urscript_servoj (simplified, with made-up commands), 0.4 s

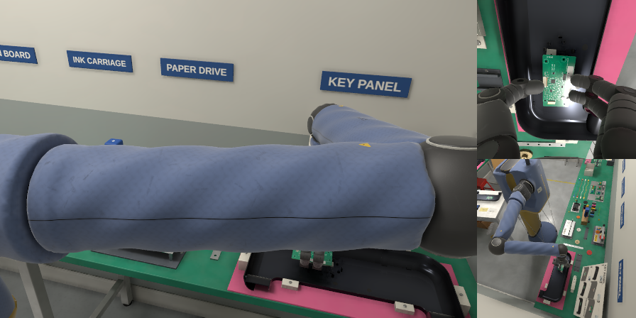R joints 114 78 -124 106 -78 1 -68, 608 -631 42, 0 -1 -100, -100 -9 0, 42, tips 0 -32 158, 15 32 160, -15 33 160. Torso joints 647. Base. Camera -143 -681 680, 84 29 -45, 33 -94 2
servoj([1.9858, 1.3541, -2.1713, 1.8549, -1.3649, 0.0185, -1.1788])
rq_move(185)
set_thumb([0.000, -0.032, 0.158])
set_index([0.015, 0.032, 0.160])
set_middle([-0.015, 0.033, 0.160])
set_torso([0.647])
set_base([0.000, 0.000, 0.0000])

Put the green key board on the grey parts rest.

servoj([2.0354, 1.3722, -2.1124, 1.9693, -1.4075, -0.0978, -1.0826])
rq_move(209)
set_thumb([0.000, -0.028, 0.157])
set_index([0.015, 0.029, 0.159])
set_middle([-0.015, 0.029, 0.159])
set_base([0.000, 0.000, 0.0002])
